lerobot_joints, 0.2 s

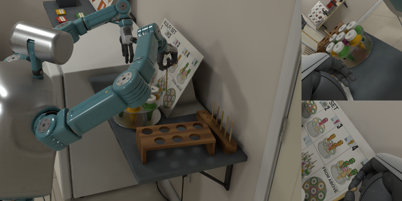R joints 148 28 -103 85 96 -68 43, 643 -98 236, 8 2 -100, 96 27 9, 0, tips 18 36 107, 19 54 108, 7 44 69. L joints 118 33 -74 47 119 -104 -75, 629 246 134, 0 0 -100, 18 98 0, 54, tips 15 -12 124, 22 -81 125, 4 -81 125. Torso joints 113. Base. Camera -169 -1404 1055, 42 74 -53, 88 -48 3
{"right_j1.pos": 148.4, "right_j2.pos": 27.8, "right_j3.pos": -102.7, "right_j4.pos": 84.9, "right_j5.pos": 95.7, "right_j6.pos": -67.8, "right_j7.pos": 43.3, "right_grip.pos": 0, "right_thumb_x.pos": 17.5, "right_thumb_y.pos": 36.2, "right_thumb_z.pos": 106.5, "right_index_x.pos": 18.8, "right_index_y.pos": 53.8, "right_index_z.pos": 107.8, "right_middle_x.pos": 6.5, "right_middle_y.pos": 43.5, "right_middle_z.pos": 69.5, "left_j1.pos": 118.0, "left_j2.pos": 33.0, "left_j3.pos": -73.7, "left_j4.pos": 47.3, "left_j5.pos": 119.4, "left_j6.pos": -104.0, "left_j7.pos": -74.5, "left_grip.pos": 57, "left_thumb_x.pos": 14.8, "left_thumb_y.pos": -11.9, "left_thumb_z.pos": 124.3, "left_index_x.pos": 21.6, "left_index_y.pos": -81.1, "left_index_z.pos": 125.3, "left_middle_x.pos": 3.5, "left_middle_y.pos": -81.4, "left_middle_z.pos": 125.4, "t1.pos": 112.7, "forward.pos": 0.0, "left.pos": 0.0, "turn_left.pos": 0.0}

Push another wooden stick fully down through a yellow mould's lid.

{"right_j1.pos": 150.1, "right_j2.pos": 22.2, "right_j3.pos": -101.8, "right_j4.pos": 84.7, "right_j5.pos": 96.6, "right_j6.pos": -69.2, "right_j7.pos": 48.7, "right_grip.pos": 0, "right_thumb_x.pos": 17.7, "right_thumb_y.pos": 38.1, "right_thumb_z.pos": 105.8, "right_index_x.pos": 19.0, "right_index_y.pos": 51.6, "right_index_z.pos": 107.2, "right_middle_x.pos": 6.4, "right_middle_y.pos": 43.5, "right_middle_z.pos": 70.2, "left_j1.pos": 117.9, "left_j2.pos": 33.0, "left_j3.pos": -73.8, "left_j4.pos": 47.4, "left_j5.pos": 119.3, "left_j6.pos": -104.0, "left_j7.pos": -74.5, "left_grip.pos": 57, "left_thumb_x.pos": 14.8, "left_thumb_y.pos": -11.4, "left_thumb_z.pos": 124.3, "left_index_x.pos": 21.6, "left_index_y.pos": -81.3, "left_index_z.pos": 125.3, "left_middle_x.pos": 3.6, "left_middle_y.pos": -81.6, "left_middle_z.pos": 125.5, "t1.pos": 112.7, "forward.pos": 0.1, "left.pos": 0.0, "turn_left.pos": 0.0}
